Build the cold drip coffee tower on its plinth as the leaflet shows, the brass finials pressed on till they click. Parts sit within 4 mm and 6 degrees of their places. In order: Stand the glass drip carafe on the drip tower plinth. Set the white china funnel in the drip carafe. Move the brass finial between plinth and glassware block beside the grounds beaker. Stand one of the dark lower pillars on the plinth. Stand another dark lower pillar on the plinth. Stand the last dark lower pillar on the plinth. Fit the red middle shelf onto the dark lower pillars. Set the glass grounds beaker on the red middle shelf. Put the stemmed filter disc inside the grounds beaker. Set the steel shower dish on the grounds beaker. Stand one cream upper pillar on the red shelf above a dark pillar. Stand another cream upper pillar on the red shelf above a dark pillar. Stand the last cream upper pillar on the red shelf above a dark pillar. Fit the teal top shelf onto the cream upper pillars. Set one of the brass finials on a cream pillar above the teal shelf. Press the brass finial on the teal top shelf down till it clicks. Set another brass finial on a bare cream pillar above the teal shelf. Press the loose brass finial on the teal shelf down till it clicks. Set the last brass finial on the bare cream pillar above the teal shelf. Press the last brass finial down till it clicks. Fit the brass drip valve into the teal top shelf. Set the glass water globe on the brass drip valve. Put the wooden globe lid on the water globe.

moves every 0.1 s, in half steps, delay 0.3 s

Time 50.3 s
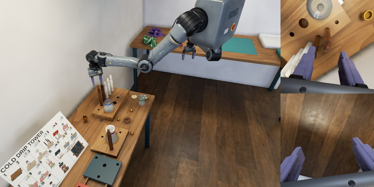C539 R615715656500600500402500479094e639662572 L418695525500600500407500462045e506641504

L500564500
L500560500
L500548500
L500534500
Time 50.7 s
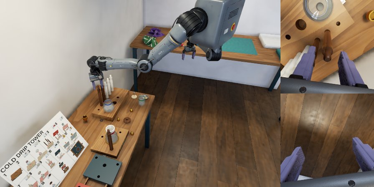C539 R615715656500600500402500479094e639662572 L418706525500600500407500462045e505641504

L498516501
hold
hold
L502500499500500500465
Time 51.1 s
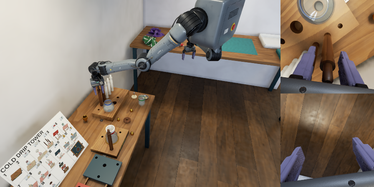C539 R615715656500600500402500479094e639662572 L418717525500600500407500462045e503638504

hold
hold
hold
hold
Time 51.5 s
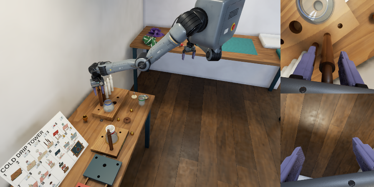C539 R615715656500600500402500479094e639662572 L418718525500600500407500462045e503638504

hold
hold
hold
L500480500
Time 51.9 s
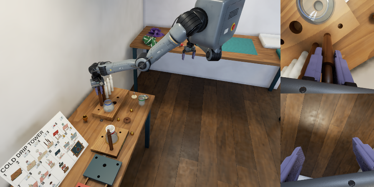C539 R615715656500600500402500479094e639662572 L418718525500600500407500462023e503638504

L498458494
L494444474
L492442450
L490458424
L492478407
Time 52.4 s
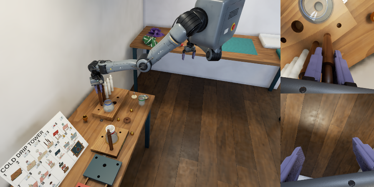C539 R615715656500600500402500479094e639662572 L418713524500600500407500462022e504640503

L500492399
L510502402
L527510408
L544516415
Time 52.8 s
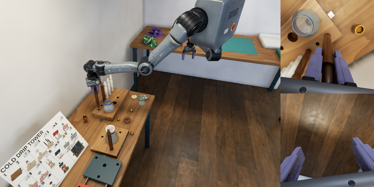C539 R615715656500600500402500479094e639662572 L416704506500600500407500462022e506642497

L558520422
L567518428
L574514435
L580512440
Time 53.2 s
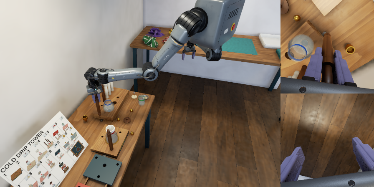C539 R615715656500600500402500479094e639662572 L424706486500600500407500463022e512647489

L581512443501500497500
L581512443
L582512445
L578516451
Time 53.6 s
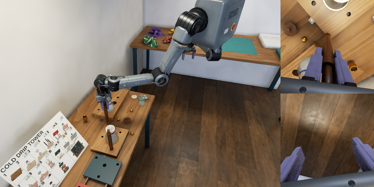C539 R615715656500600500402500479094e639662572 L441709472500600500407500463022e527655487

L557522465
L533524479
L514516491
hold
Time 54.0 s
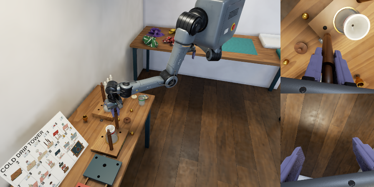C539 R615715656500600500402500479094e639662572 L458713460500600501407501463022e541660489

hold
hold
L499500498
L499504498
L497508499
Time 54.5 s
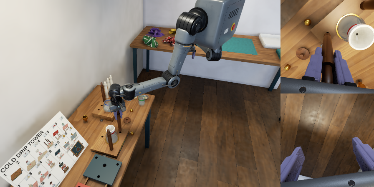C539 R615715656500600500402500479094e639662572 L461715459501600501407501463022e545661489

L497508499
L497508499
L500510500
L502510499
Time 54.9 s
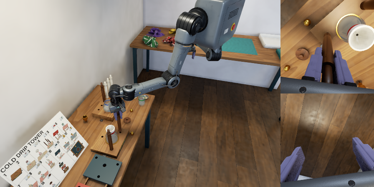C539 R615715656500600500402500479094e639662572 L461716458501600501407501463022e544661488

L500510500
L500510500
L500508500
L500508500
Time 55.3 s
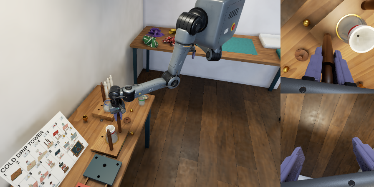C539 R615715656500600500402500479094e639662572 L461719458501600501407501463022e544661487

L500510500
L500510500
hold
hold
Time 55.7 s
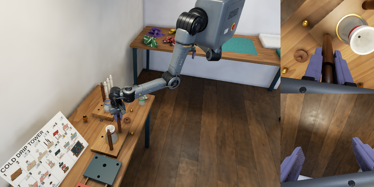C539 R615715656500600500402500479094e639662572 L461721458501600501407501463022e545661487

L500502500498500501515
hold
hold
hold
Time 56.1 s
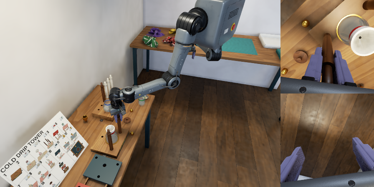C539 R615715656500600500402500479094e639662572 L461722458501600501407501463022e545661486

hold
hold
L500496500
L500478500
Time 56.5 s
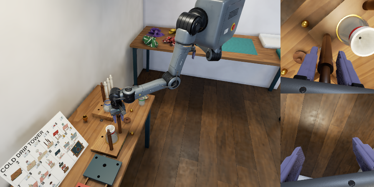C539 R615715656500600500402500479094e639662572 L461722458501600500407501462037e545661486

L498456501500500500508
L498436501
L499426498e491500521
L500432500e491500516
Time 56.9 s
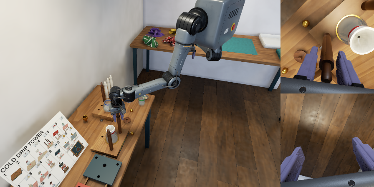C539 R615715656500600500402500479094e639662572 L461719458500600500407500463037e545661486

L500448500e489498511
L500472500e493498505
hold
hold
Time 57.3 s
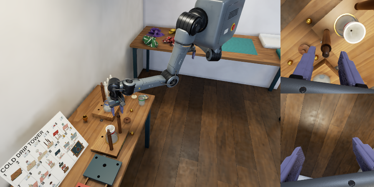C539 R615715656500600500402500479094e639662572 L460704458500600500407500463045e543661491

hold
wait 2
L494498519
L487498544
L477500569
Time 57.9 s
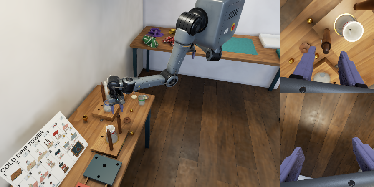C539 R615715656500600500402500479094e639662572 L460702458500600500407500463045e542660491

L470502584
L464504591
L460504592
L458502591
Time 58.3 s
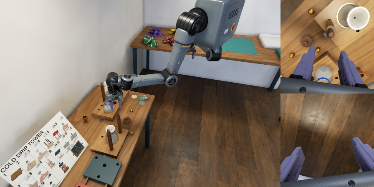C539 R615715656500600500402500479094e639662572 L457701469501600500407500462045e542660493

L455500590503500501500
L452496589
L448492588
L447488585
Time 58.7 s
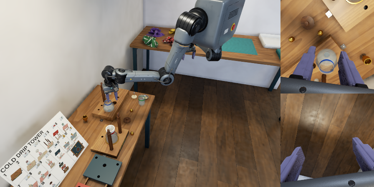C539 R615715656500600500402500479094e639662572 L448702490501600500407500463045e537659494

L448484584
L452480587
L456478587
L459478588
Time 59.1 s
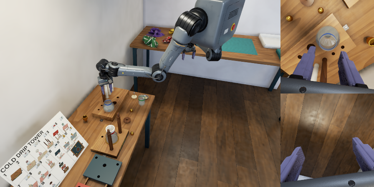C539 R615715656500600500402500479094e639662572 L436700509500600500407501462045e527655498

L461480583
L468486568
L477492547
L488496524
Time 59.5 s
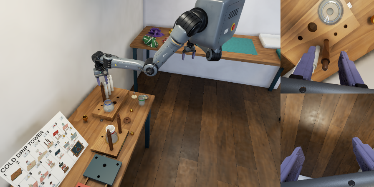C539 R615715656500600500402500479094e639662572 L428696526500600500407501462045e515648504

hold
hold
hold
L502522499
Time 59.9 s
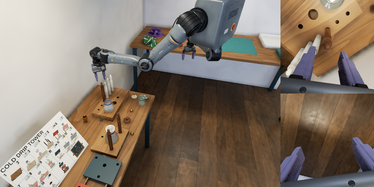C539 R615715656500600500402500479094e639662572 L422694537500600500407501462045e508642509

L500544500498500501500
L502560499
L500566500
L500566500
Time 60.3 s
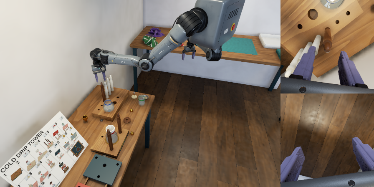C539 R615715656500600500402500479094e639662572 L422696537500600501407500462045e508642509

L500560500
L500548500
L498534501
L500518500
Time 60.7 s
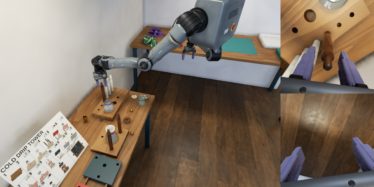C539 R615715656500600500402500479094e639662572 L422712537500600500407500462045e507641508

hold
hold
L501500502500500500465
hold
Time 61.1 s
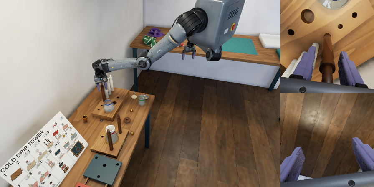C539 R615715656500600500402500479094e639662572 L422718537500600500407500462045e505639508

hold
hold
hold
hold
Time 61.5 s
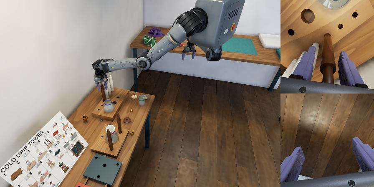C539 R615715656500600500402500479094e639662572 L422718537500600500407500462043e505639508

hold
hold
L498476501
L498450494
L493436475
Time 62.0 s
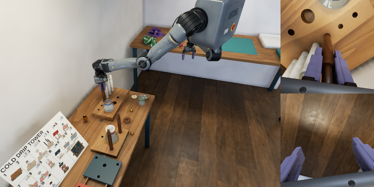C539 R615715656500600500402500479094e639662572 L422718537500600500407500462022e505639508

L485432450
L476448421
L474470405
L475486396
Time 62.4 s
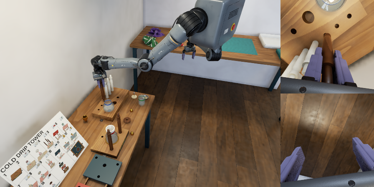C539 R615715656500600500402500479094e639662572 L421707534500600500407500462022e507641507

L479494395
L485500394
L494504393
L506508393
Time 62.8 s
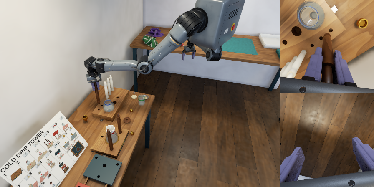C539 R615715656500600500402500479094e639662572 L416701515500600500407500462022e505641499

L518512395
L525514396
L532514398
L537516400
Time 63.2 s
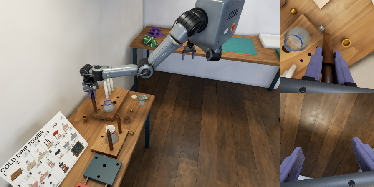C539 R615715656500600500402500479094e639662572 L416702488500600500407500462022e505642490

L538518404
L539526406
L537534411
L528542438
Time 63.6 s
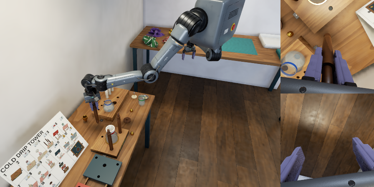C539 R615715656500600500402500479094e639662572 L423705466500600500407500462022e511645481

L514540469
L505526490
hold
hold
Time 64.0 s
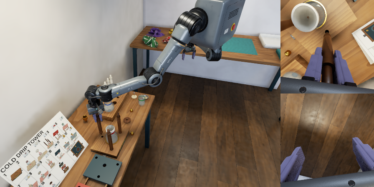C539 R615715655500600500402500479094e639662572 L430713450500600500407500462022e515647474

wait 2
L501504502
L503508503
L503510503
L501510502
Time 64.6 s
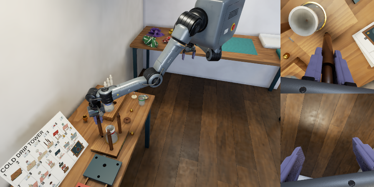C539 R615715656500600500402500479094e639662572 L430716449500600500407500462022e515647472

L500510500
L499508498
L500510500
L498510501
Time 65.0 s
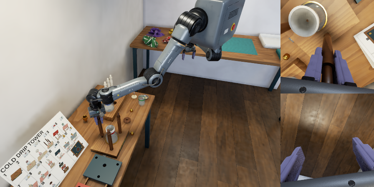C539 R615715656500600500402500479094e639662572 L431718449500600500407500462022e516647472

L498508501
L500508500
L500510500
L500510500
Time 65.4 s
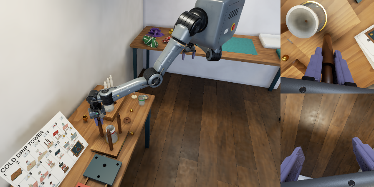C539 R615715656500600500402500479094e639662572 L431720449500600500407500462022e515646471

hold
hold
L500502500500500500515
hold
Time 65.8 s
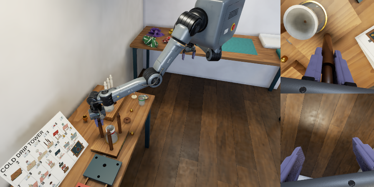C539 R615715656500600500402500479094e639662572 L431722449500600500407500462022e515646471

hold
hold
hold
hold
L500496500
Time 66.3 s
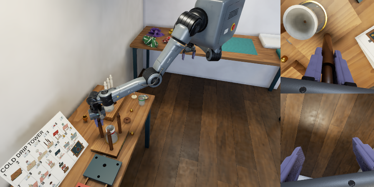C539 R615715656500600500402500479094e639662572 L431722449500600500407500462029e515646471

L500478500
L500456500500500500534
L500436500
L500424500
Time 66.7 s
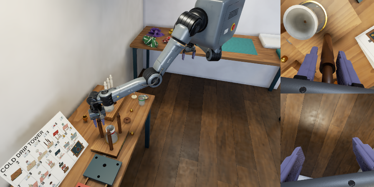C539 R615715656500600500402500479094e639662572 L431721449500600500407500462037e515646471

L500432500
L500448500
L500472500
hold
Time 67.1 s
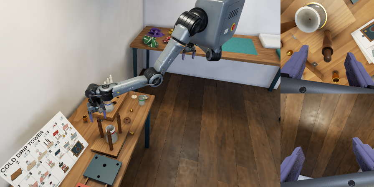C539 R615715656500600500402500479094e639662572 L431709449500600500407500462071e516648474

hold
L500500500
hold
hold
L500476500
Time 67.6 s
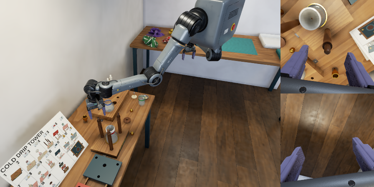C539 R615715656500600500402500479094e639662572 L431702449500600500407500462071e515648476

L500452500
L498444501
L500448500
L500468500
L500490500
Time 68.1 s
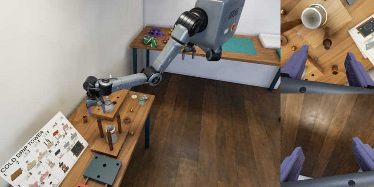C539 R615715656500600500402500479094e639662572 L431696449500600500407500462071e515647477

hold
hold
hold
L495500498499500503500
L487498494496496506500
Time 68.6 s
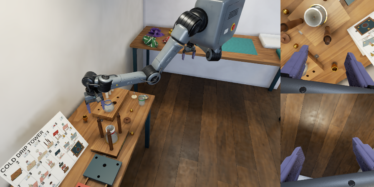C539 R615715656500600500402500479094e639662572 L431689449500600500407500462071e513647479

L476496488492492507500
L462494480487488511500
L451490474483486517500
L443490468479484523500
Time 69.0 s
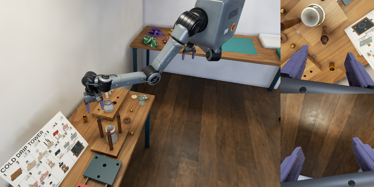C539 R615715656500600500402500479094e639662572 L429689448497600498408497461071e513647478

L434488463477482528500e506490455
L430488456474482533500
L426486453472482539500
L427482449469486542500
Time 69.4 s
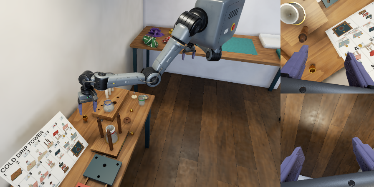C539 R615715656500600500402500479094e639662572 L417687442484597482415478452071e513644470

L429480448468492546500e502468437
L431478449467498549500e502462437
L437476451468504551500e501460440
L444472455470512550500e500458444
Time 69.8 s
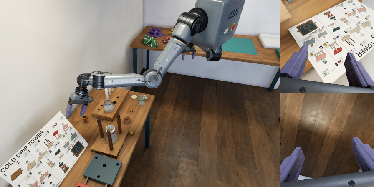C539 R615715656500600500402500479094e639662572 L401683431461582459433444452071e513640459

L453468462474522549500e501454446
L461466472476532543500e500450449
L470468484477538536500e498450456
L480472493482542531500e497452463
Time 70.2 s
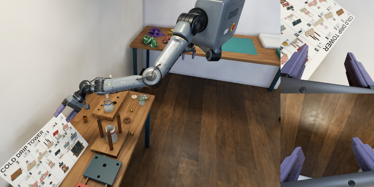C539 R615715656500600500402500479094e639662572 L388678421433551446458414471071e513631446

L492476501483544523500e495454470
L500482506484544515500e494456474
L506488511488544507500e494460479
L511492511490540502500e494464483
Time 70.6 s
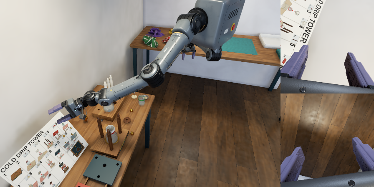C539 R615715656500600500402500479094e639662572 L382671418410523464477403496071e512620436

L515496511491534499500e493470488
L515500511495528498500e495476491
L512500508497520497500e496482495
L508500503497512497500
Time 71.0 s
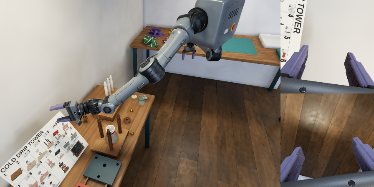C539 R615715656500600500402500479094e639662572 L384668420402516492483402511071e511611431

L505500502497506499500
hold
L500502500
hold
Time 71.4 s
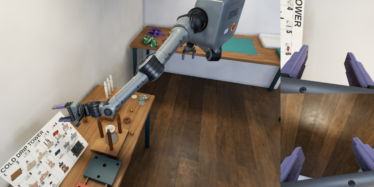C539 R615715656500600500402500479094e639662572 L387668421402518505483403516071e510606430

hold
B500500505
B500500516
B500500532
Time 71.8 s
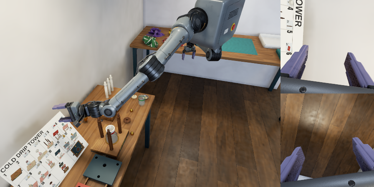C539 R615715656500600500402500479094e639662572 L387669421402518505483403517071e510607430

B500501546
B499501557
B499501564
B500501568
